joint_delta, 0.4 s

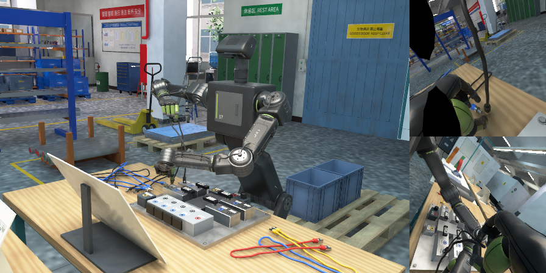R joints -43 91 52 144 117 -35 -22, 299 -141 291, 15 39 -91, 35 84 42, 0, tips 18 36 106, 19 53 108, 6 45 63, -10 43 56, -22 41 51. L joints 52 9 -72 76 104 -68 -55, 332 -128 44, -36 -18 -92, 31 90 -30, 16, tips 15 -26 124, 15 -69 126, 6 -44 74, -10 -40 66, -21 -39 59. Torso joints 453. Base. Camera 1358 1113 612, -69 -69 -23, -71 70 3

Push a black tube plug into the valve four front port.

R500500500499501500498500t500506497i502493496m500500501r500500500l500500500 L488512493529487511510501t500500500i500499500m500500500r500500500l500500500 B500500500
